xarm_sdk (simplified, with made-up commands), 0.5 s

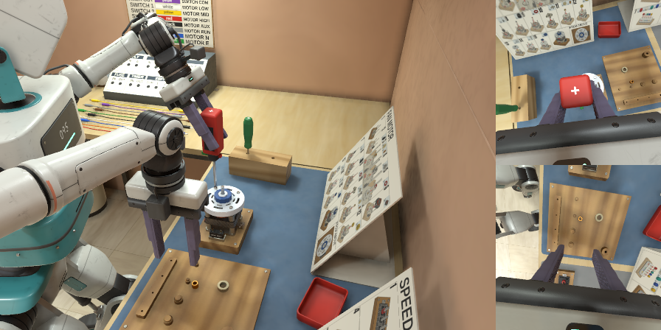R 388 -236 179, 0 0 -100, 94 -35 0, 60. L 472 43 264, 46 -21 -86, -42 -91 0, 42. Camera 482 -753 716, 7 83 -55, 100 -8 0
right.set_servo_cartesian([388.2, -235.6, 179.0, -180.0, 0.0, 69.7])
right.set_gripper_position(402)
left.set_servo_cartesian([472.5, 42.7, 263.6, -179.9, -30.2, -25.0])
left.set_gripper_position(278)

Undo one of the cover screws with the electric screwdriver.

right.set_servo_cartesian([389.3, -235.6, 178.5, -179.9, 0.0, 69.7])
left.set_servo_cartesian([471.4, 38.8, 276.6, -180.4, -30.0, -28.4])
left.set_gripper_position(211)
